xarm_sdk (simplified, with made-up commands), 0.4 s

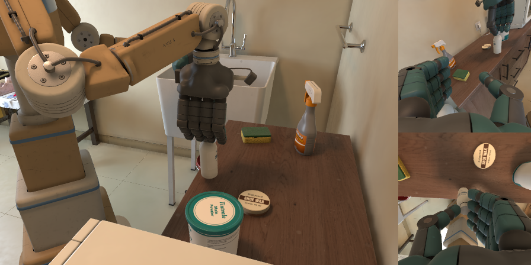R 397 -426 168, 3 2 -100, -68 -73 -3, 15, tips 0 -23 179, 43 18 183, 14 18 183, -14 18 183, -43 18 183. L 568 -93 182, 15 -96 -25, -94 -7 -33, 71, tips 0 50 180, 43 -47 183, 14 -47 183, -14 -47 183, -43 -47 183. Camera 82 -1032 523, 38 80 -47, 90 -44 -1
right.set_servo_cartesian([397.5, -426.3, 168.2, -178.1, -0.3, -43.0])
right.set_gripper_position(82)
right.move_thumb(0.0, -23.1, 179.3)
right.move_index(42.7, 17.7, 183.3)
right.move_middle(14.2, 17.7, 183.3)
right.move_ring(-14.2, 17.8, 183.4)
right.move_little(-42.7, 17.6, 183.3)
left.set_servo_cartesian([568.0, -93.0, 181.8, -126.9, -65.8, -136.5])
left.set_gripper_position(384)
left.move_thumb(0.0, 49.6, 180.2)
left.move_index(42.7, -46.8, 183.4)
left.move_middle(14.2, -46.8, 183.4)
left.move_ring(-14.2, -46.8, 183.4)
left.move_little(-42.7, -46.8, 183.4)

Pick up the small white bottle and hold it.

right.set_servo_cartesian([444.8, -353.8, 198.5, -169.4, -0.1, -47.5])
right.set_gripper_position(1)
right.move_thumb(0.0, 4.9, 166.5)
right.move_index(42.7, 4.4, 178.5)
right.move_middle(14.2, 4.4, 178.5)
right.move_ring(-14.2, 4.4, 178.5)
right.move_little(-42.7, 4.7, 178.4)
left.set_servo_cartesian([568.0, -92.7, 181.7, -126.9, -65.7, -136.5])
left.set_gripper_position(389)
left.move_thumb(0.0, 50.3, 180.3)
left.move_index(42.7, -47.2, 183.5)
left.move_middle(14.2, -47.2, 183.5)
left.move_ring(-14.2, -47.2, 183.5)
left.move_little(-42.7, -47.2, 183.5)
